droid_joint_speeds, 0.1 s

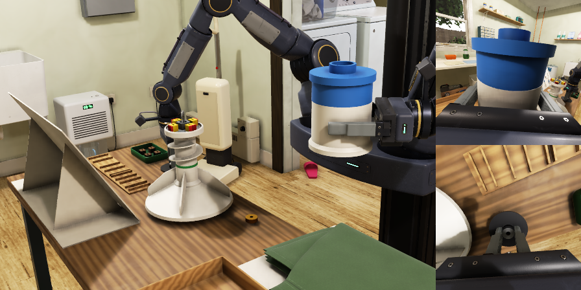R joints 3 50 -44 97 28 33 -36, 425 -424 789, 0 0 -100, -29 -96 0, 23. L joints 35 17 -6 121 88 76 29, 461 268 1091, 73 -68 0, -68 -73 0, 98. Torso joints 523. Base. Camera 1086 877 1356, -50 -80 -34, -83 55 -5

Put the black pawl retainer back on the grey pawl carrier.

[-0.68, -0.42, -0.50, 0.09, -0.25, 0.51, 0.33, 1.00, -0.01, 0.00, 0.00, 0.00, 0.00, -0.01, 0.01, 0.20, -0.002, 0.000, 0.000, 0.00]
